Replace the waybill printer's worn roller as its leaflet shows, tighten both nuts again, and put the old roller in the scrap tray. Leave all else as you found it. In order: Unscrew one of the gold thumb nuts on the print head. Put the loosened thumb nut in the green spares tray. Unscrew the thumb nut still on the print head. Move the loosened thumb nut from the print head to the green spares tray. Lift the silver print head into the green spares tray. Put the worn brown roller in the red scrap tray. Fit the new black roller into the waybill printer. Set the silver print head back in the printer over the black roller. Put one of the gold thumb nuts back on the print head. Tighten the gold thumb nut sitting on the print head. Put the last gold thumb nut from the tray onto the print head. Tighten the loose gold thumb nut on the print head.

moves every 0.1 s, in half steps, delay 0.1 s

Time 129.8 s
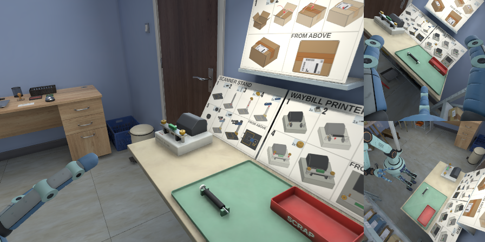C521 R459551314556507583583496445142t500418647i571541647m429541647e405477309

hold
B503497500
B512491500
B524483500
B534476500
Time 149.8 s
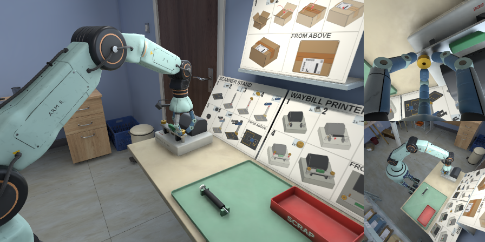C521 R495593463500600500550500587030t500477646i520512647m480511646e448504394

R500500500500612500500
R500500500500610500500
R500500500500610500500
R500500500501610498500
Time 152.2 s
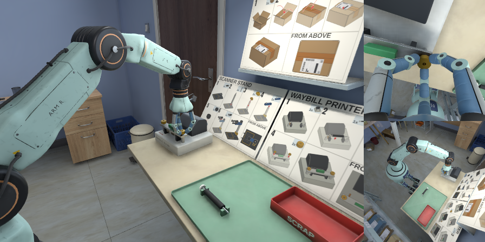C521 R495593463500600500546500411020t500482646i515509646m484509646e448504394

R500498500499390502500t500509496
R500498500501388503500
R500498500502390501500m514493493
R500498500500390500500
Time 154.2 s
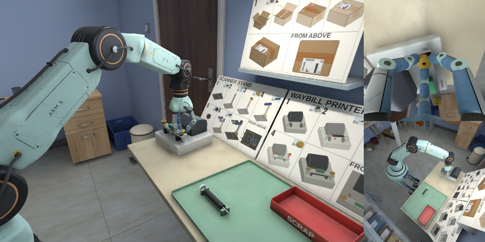C521 R495592463500600500400500506019t500482646i515509646m485509646e448504394

R500498500500388500500t500502499i497498499m504498499
R500498500499402502500t500499500i501500500m499500500
R502500501500482500500t500497500i503501500m497501500
R502500501500566500500t500496500i503501500m497502500
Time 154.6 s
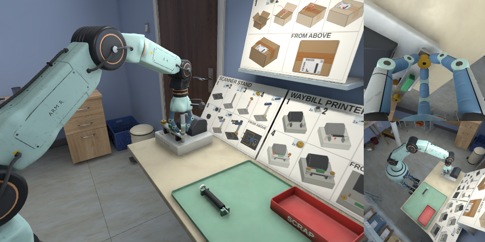C521 R495592463500600500420500440022t500481646i517510647m483510647e448504394

R500500500500604500500t500497500
R500502500500612500500t500499500i502501500m498501500
R500500500501612498500
R500500500499610497500t500499500i501501500
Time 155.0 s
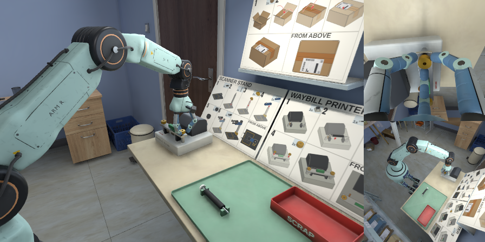C521 R495592463500600500401500511028t500478646i519511647m481511647e448504394

R500500500500610500500
R500500500500612500500
R500500500500612500500
R500500500500610500500
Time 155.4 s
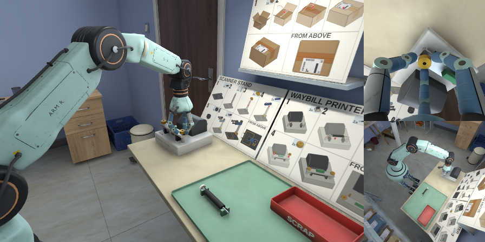C521 R495592463500600500441500581030t500477646i520511647m480511647e448504394

R500500500500610500500
R500500500500612500500
R500500500501610498500
R500500500501612498500
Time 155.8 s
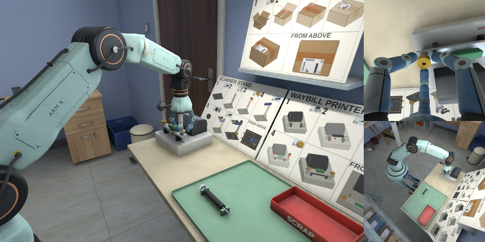C521 R495592463500600500520500598030t500477646i520511647m480511647e448504394

R500500500500612500500
R500500500500612500500
R500500500500610500500
R500500500500612500500
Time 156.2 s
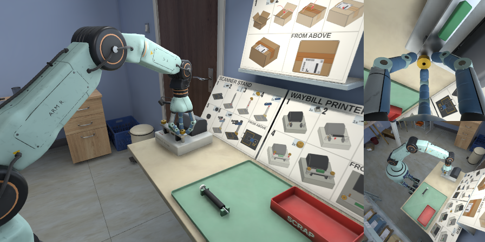C521 R495592463500600500581500559030t500477646i520511647m480511647e448504394

R501500498500610500500
R500500500501610498500
R500500500499612497500
R500500500500610500500
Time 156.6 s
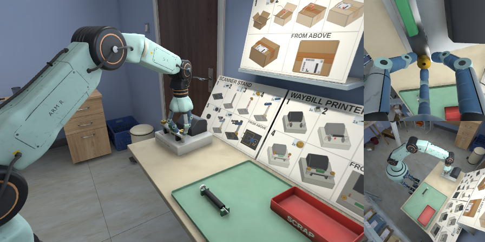C521 R495592463500600500598500479030t500477646i520511647m480511647e448504394

R500500500500610500500
R500500500500610500500
R500500500501612498500
R500500500499612497500t500504500i495497500m505497500
